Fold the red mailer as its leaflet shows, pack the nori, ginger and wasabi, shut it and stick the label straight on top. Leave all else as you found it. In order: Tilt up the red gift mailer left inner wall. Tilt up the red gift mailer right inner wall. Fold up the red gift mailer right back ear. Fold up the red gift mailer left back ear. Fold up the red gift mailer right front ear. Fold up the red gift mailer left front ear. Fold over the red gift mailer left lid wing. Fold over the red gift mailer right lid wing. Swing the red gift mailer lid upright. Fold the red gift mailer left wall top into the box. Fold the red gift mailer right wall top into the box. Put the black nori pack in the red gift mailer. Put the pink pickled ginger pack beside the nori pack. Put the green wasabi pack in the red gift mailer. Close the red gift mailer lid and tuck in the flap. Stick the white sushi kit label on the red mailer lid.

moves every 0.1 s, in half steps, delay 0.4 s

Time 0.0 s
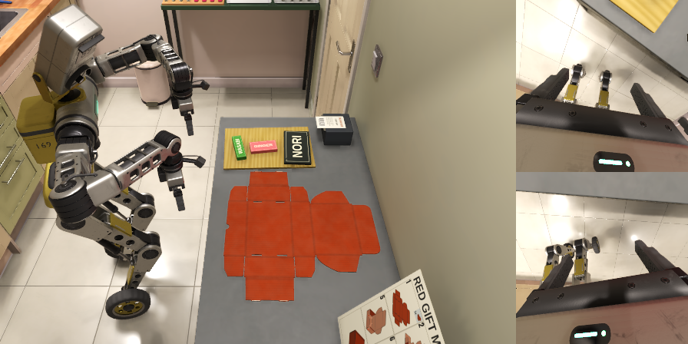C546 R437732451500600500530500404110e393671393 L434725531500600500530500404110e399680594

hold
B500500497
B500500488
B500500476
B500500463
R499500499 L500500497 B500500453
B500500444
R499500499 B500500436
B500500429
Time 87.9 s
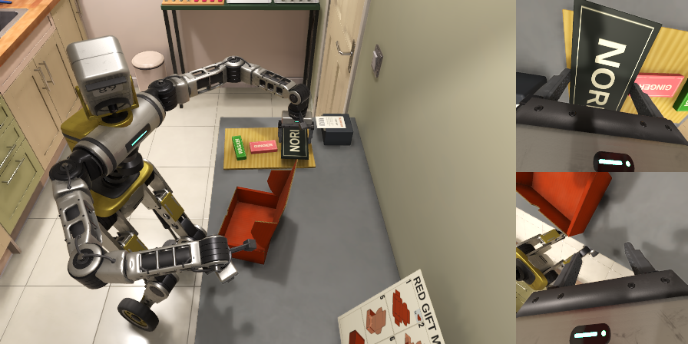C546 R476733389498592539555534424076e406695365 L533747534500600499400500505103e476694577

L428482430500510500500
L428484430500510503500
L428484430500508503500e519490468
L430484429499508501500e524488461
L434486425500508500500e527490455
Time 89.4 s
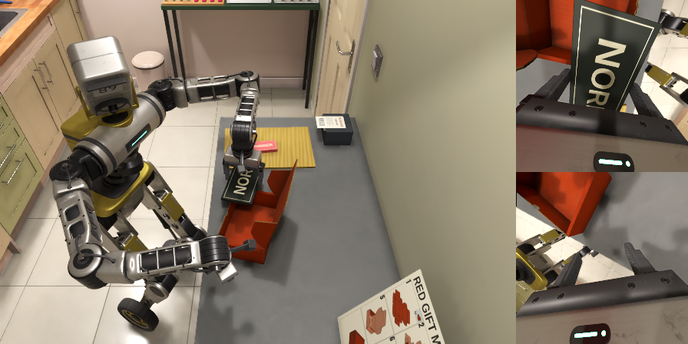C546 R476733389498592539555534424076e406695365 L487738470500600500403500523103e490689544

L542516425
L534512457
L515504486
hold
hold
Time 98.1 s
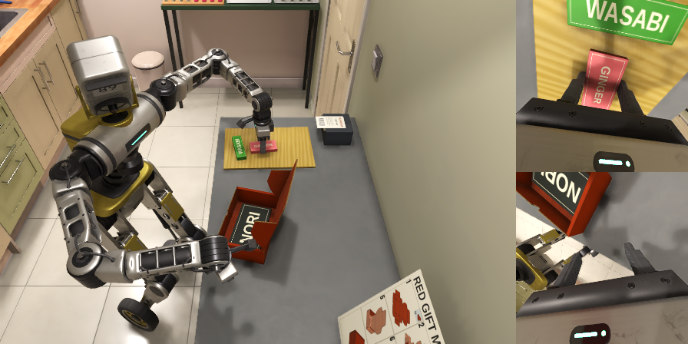C546 R476733389498592539555534424076e405694365 L503759539500600500485500599055e458695594

L495436474500480500500
Re501500499 L491460462500470500500e525490482
L490476454500466500500
L490484452500464500500
L490490452500464500500
L490490454500464500500
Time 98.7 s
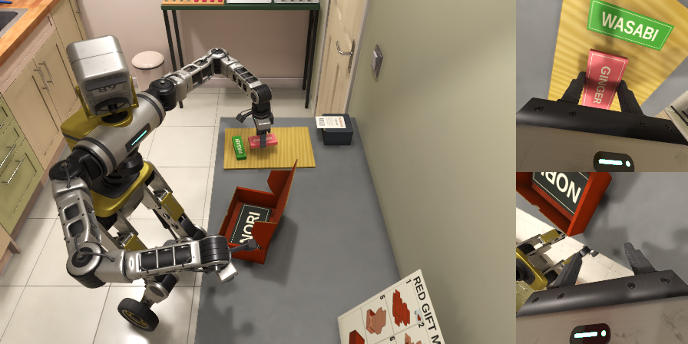C546 R476733389498592539555534424076e405694365 L502747535500600500474500597055e459694594

L490490454499464501500
L488490453499464501500
L490490454500464500500
L490488454500464500500e531492468
L490488454500464500500e528490465
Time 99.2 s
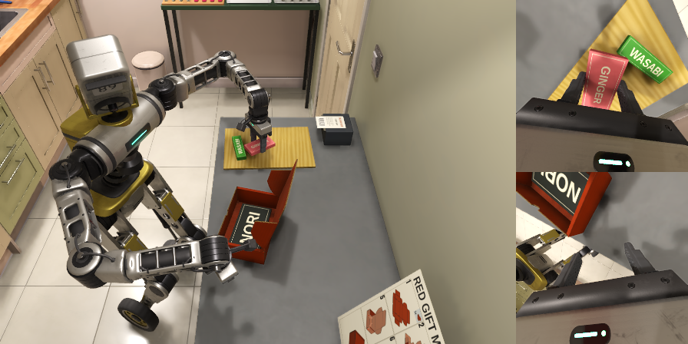C546 R476733389498592539555534424076e406694365 L499744522500600500443500582055e467693587

L490490454500464500500e526494464
L488490453500464500500e525496462
L490488452500464500500e525494462
L489488447500464500500
L486490442500464500500
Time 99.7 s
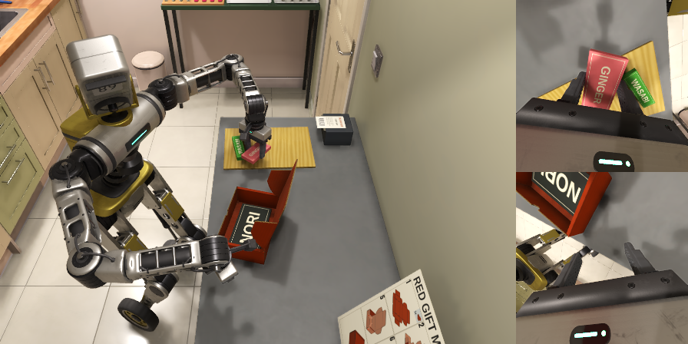C546 R476733389498592539555534424076e406694365 L496741509500600500419500559055e475692579

L482494426499472499500
L478496410499482499500
L477498400500490500500
L476502399e525490402
L474504400
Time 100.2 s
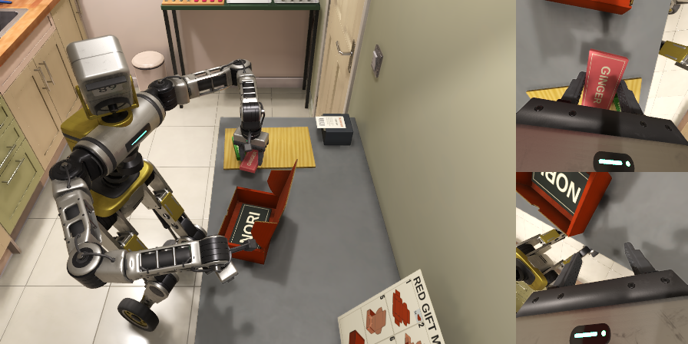C546 R476733389498592539555534424076e406694365 L493738495500600501404500529055e483691567

L476502402
L476502402
L477502400
L480504400
L488506401
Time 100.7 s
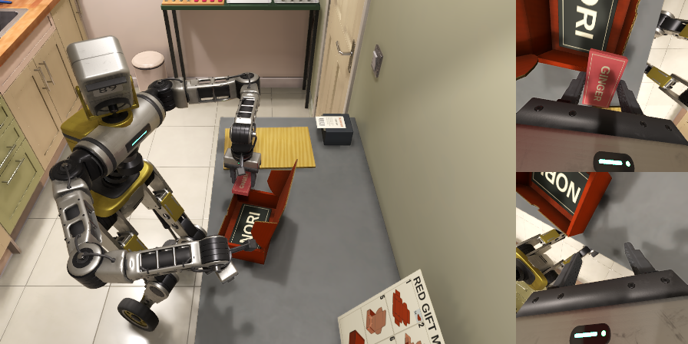C546 R476733389498592539555534424076e406695365 L487738468500600501403500523055e490689542

L515510408
L540514423e476502429
L534512457e485498464
L516504488
hold
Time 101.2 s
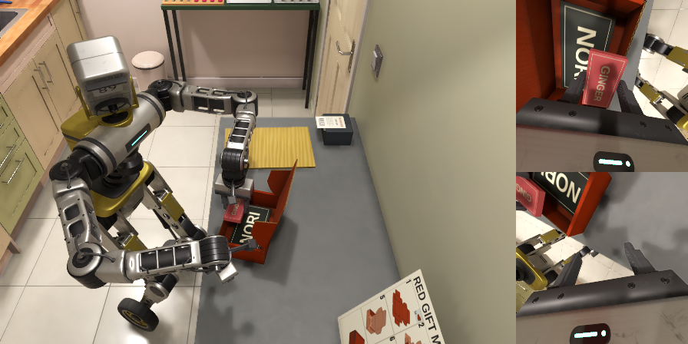C546 R476733389498592539555534424076e406695365 L483739440500600501403500523055e488690514

hold
hold
L500500500
L514512492
L540532478
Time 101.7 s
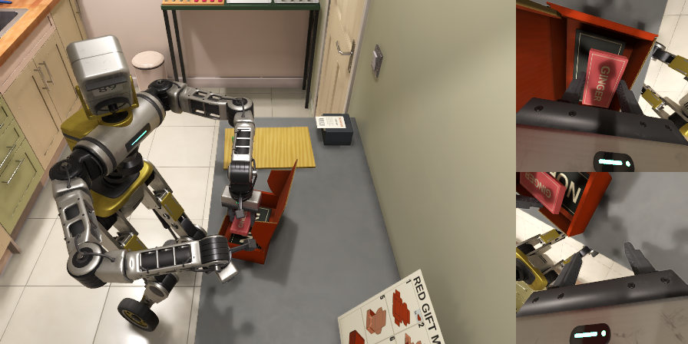C546 R476733389498592539555534424076e406694365 L488741433500600500403500523055e485690504

L543556476499500501500
L523578486
L507574499
L500546500
L500520500
L500516500
